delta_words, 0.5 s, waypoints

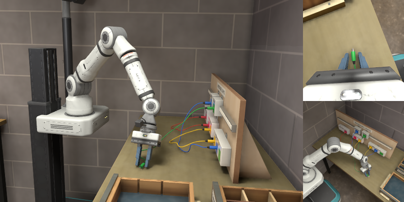R -25 461 992, -14 90 -40, -94 1 35, 29. Base. Camera 476, 0 21 98, 100 -2 0

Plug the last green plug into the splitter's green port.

R up 1 tipaway 0 close 29
